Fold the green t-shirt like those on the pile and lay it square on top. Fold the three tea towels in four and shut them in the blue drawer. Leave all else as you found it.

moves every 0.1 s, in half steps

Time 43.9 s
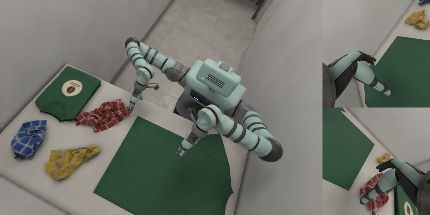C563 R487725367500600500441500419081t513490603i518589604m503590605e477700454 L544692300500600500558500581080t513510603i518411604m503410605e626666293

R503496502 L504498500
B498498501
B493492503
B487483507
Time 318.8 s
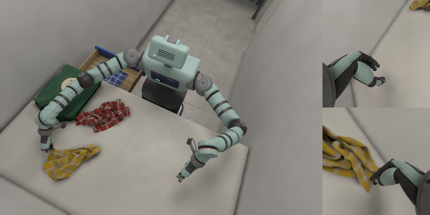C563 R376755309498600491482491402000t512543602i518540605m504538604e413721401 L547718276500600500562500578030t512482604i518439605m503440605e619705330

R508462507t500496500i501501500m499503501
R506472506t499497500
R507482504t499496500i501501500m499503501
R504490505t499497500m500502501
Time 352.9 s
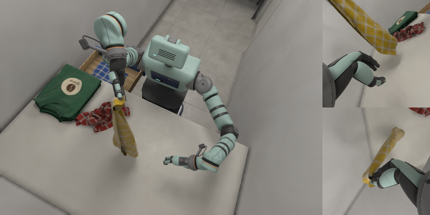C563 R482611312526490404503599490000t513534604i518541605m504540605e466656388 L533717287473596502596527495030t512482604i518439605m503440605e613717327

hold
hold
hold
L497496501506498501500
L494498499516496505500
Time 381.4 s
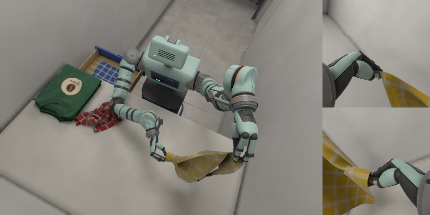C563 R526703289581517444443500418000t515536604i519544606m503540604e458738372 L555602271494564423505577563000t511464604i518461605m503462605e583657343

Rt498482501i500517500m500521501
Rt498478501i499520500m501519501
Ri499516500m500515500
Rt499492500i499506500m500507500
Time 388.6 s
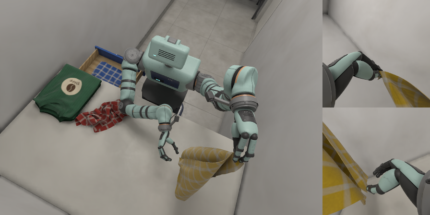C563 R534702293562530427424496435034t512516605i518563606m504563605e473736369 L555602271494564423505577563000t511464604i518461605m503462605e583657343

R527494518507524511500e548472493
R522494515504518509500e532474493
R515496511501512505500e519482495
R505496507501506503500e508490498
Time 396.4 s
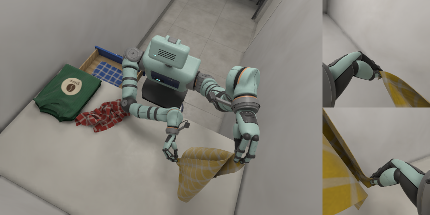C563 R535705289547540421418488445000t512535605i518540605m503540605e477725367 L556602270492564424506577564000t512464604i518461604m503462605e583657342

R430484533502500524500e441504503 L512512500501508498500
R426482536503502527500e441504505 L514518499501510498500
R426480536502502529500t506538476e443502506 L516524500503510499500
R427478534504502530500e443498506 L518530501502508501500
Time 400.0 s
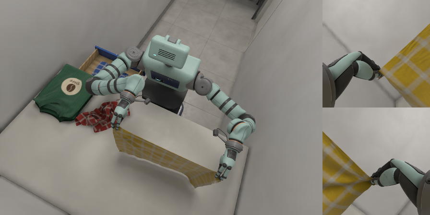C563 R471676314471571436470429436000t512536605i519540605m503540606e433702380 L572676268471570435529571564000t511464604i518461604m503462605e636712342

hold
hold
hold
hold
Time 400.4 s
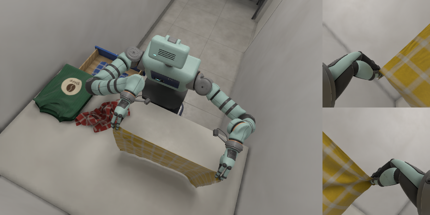C563 R471676314471571436470429436000t512536605i519540605m503540606e433702380 L572676268471570435529571564000t511464604i518461604m503462605e636712342

hold
hold
hold
hold
hold
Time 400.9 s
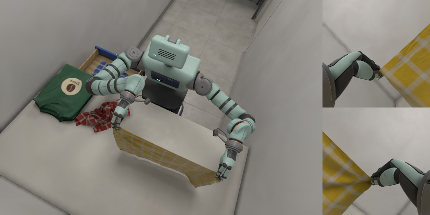C563 R471676314471571436470429436000t512536605i519540605m503540606e433702380 L572676268471570435529571564000t511464604i518461604m503462605e636712342

hold
hold
hold
R503498518500498500500 L504496516502504497500
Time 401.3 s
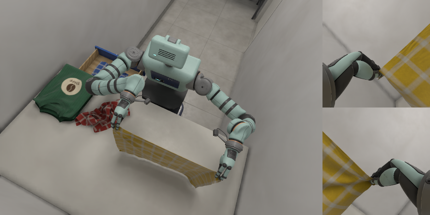C563 R471676314471571436470429436000t512536605i519540605m503540606e433702380 L572676268471570435529571564000t511464604i518461604m503462605e636712342

R509500533502496501500 L514498529505506496500
R513500545503494499500 L523500541506506497500
R517504551503492499500e492498507 L525502549509506496500
R519506555503494499500e482480515 L523504552509508496500
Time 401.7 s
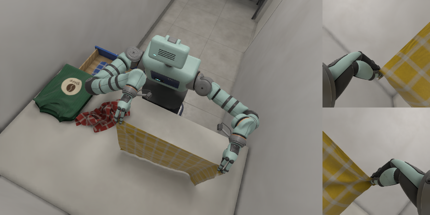C563 R474677322474572435473430434000t512536605i519540605m503540606e432703380 L576676276470574440533567566000t511464604i518461604m503462605e642710348

R519508555505496499500e480458523 L521508551509506496500
R520508553508496498500e479446529 L524510551507504495500
R519512550506498497500e481442533 L522512550507502495500
R513524538506500497500e486450531 L516524537506500497500
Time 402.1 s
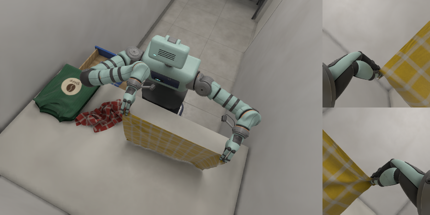C563 R479680333477574437474433431000t512536605i519540605m503540606e427691387 L581679287470578445538563568000t511464604i518461604m503462605e646713353

R504536521509500496500e486474524 L507536520506500497500
R495540497509500496500e489500512 L496540495507500495500
R486536476506500497500e488518505 L487536474506500497500
R480528463505500499500 L483528462505500499500
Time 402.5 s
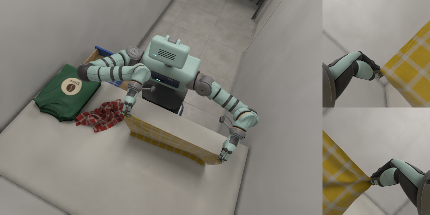C563 R479688333478578441472437427000t512536605i519540605m503540606e424689390 L581688286472581448539559571000t511464604i518461604m503462605e646718353

R477518456 L478518457504500498500
R478518455503500499500 L479514456e480492475
R478518455503500499500 L479514456501500498500e478500474
R478518455503500499500e501552487 L478518455503500499500e473504471
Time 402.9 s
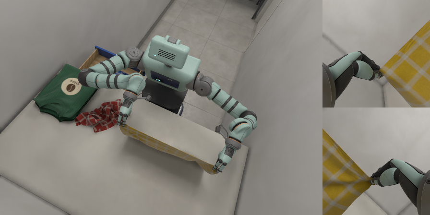C563 R474693323479580444471440425000t512537605i519540605m503540606e424698388 L576693276474583450540556572000t513464604i518461604m503463604e643716349

R478520457e503552488 L479518456503500499500
R477524456501500498500 L481522457
R477524456503500499500 L478522457501500498500
R477524459 L478522457
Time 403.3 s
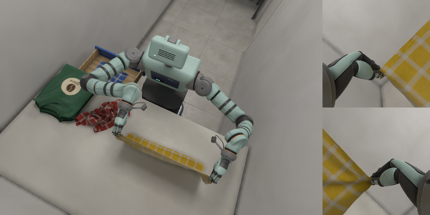C563 R470699313479581446471442424000t512537605i519540605m503540606e424706386 L572698266474584452540554574000t513465604i518461605m504465603e637718343

R477524459501500498500 L480522458501500498500
R478524457501500498500 L480524458
R478526457 L480524458502500501500
R477526456502500501500 L480524458503500499500
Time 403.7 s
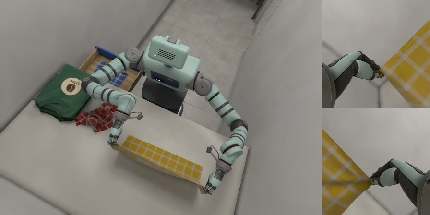C563 R465705303480582447470443423000t512537605i519540605m503540606e425710385 L568705256475585454541553575000t513465604i518460605m504465603e630722337

R476526458 L479524460t505464477
R477526459501500498500 L479524460
R477526459 L479524460500500500500
R477526459500498500500 L479524460501500498500
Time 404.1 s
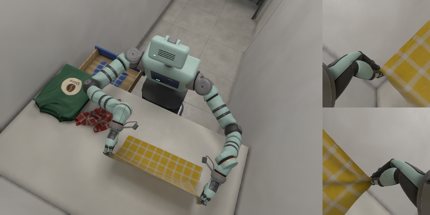C563 R461711293481583448470445422000t512537605i519540605m503540606e426713384 L563711246475586455541551575000t513465604i518461605m504465603e622725332

R477526459 L481524461
R477528459502500501500 L481524461
R477528459 L481526461500498500500
R479528460500500500500e513504489 L481526461
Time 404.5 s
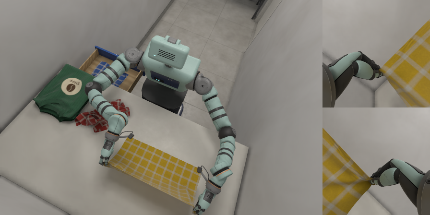C563 R456718284481584449470446421000t512537605i519540605m503540606e429716382 L558718237476586456541550576000t513465604i518460605m504465603e613726328

R479528460500500500500 L481526461500500500500
R477526459500500500500 L481526461501500498500
R478526462 L483524462
R484520472500500500500 L485518473500500500500
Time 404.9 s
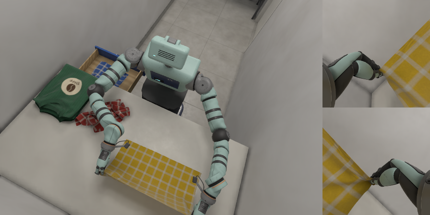C563 R452725274481585450470447421000t512537605i519540605m503540606e432717379 L554724227477587457542549576000t513465604i518460605m504465603e604726325

R488512484 L490510485
R492504493
hold
L500496504
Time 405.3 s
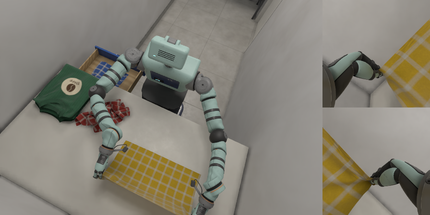C563 R451727272481585450470447421000t512537605i519540605m503540606e434717379 L553726225477587457542549576000t513465604i518460605m504465603e601725324

hold
hold
hold
hold
hold
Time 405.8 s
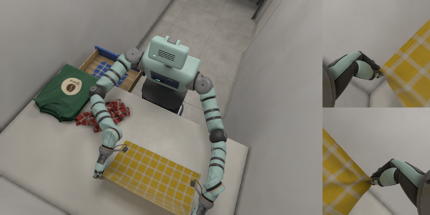C563 R451727272481585450470447421000t512537605i519540605m503540606e434717379 L553726224477587457542549576000t513465604i518460605m504465603e601726324

R500496504e500476500
Re495452501
Re497448501
Re502450501
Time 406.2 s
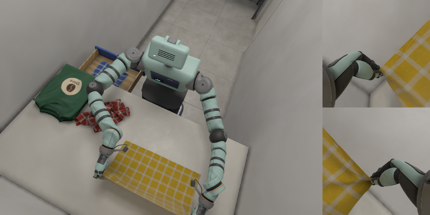C563 R451727272481584450470446421000t512537605i519540605m503540606e432709379 L553726225477587457542549576000t513465604i518460605m504465603e601726324

Re506448501
hold
hold
hold
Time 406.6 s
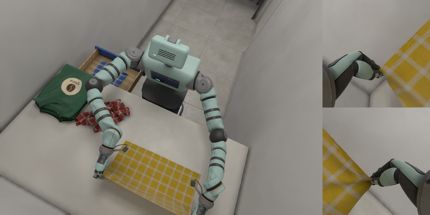C563 R451727272481585450470447421000t512537605i519540605m503540606e433702380 L553726225477587457542549576000t513465604i518460605m504465603e601725324

hold
hold
R504500516 L506498517
R511504529503500499500 L513502530500498500500
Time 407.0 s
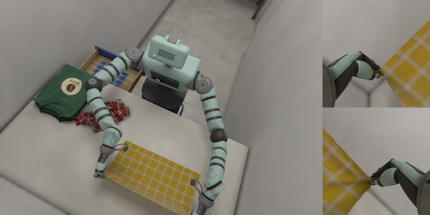C563 R452728273481585450470447421000t512537605i519540605m503540606e432703380 L554727226477587457542549577000t513465604i518460605m504465603e602726325

R516508540e485500510 L519508543497496501500
R520512546504500498500e483498513 L522512550497496501500
R520514549505500499500 L523516552
R519514550505500499500 L523514552502498501500
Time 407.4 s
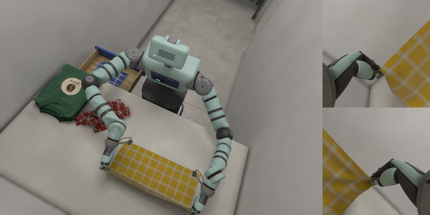C563 R456731283482586453469449419000t512537605i519540605m503540606e428702384 L559730236478586455539550577000t513465604i518460605m504465603e613732330

R519518550 L523516552
R520518549505500499500 L521518551503500499500
R521520547 L522520550504500498500
R520520546503500499500e491502508 L522520550505500499500
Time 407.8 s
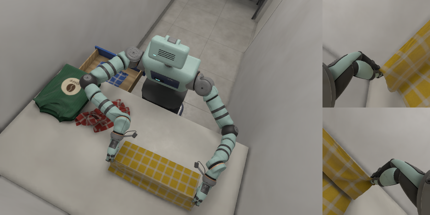C563 R461736293483588455469452418000t512537605i519540605m503540606e424704387 L563735247479587456539549578000t513465604i518460605m504465603e624736336

R518522545504500498500 L522522550
R518524545505500499500 L521524547504500498500
R519528543 L520528546
R517530542503500499500 L518530545504502498500
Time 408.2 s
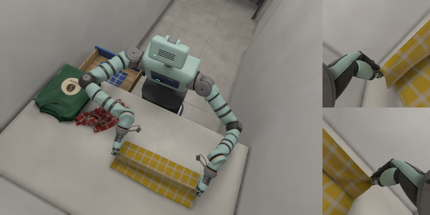C563 R466742302484589457468454417000t512537605i519540605m503540606e422705388 L568742257480589458540546579000t513465604i518460605m504465603e633738344

R515530541504500498500 L517532542505502499500
R515532539505500499500 L517532542e521520531
R516534537 L518536541503500499500
R516538537503500499500 L517538538
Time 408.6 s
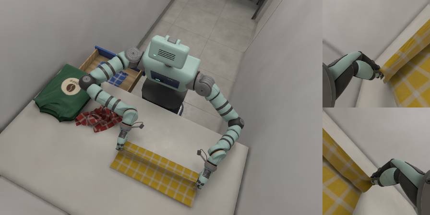C563 R469750310485590459468456416000t512537605i519540605m503540606e421709389 L572750265481590460540544580000t513465604i518460605m504465603e639742351

R514540536e500520500 L516538537503500499500
R513540533503500499500 L516538537
R513538533 L516538537
R513538533 L514536536
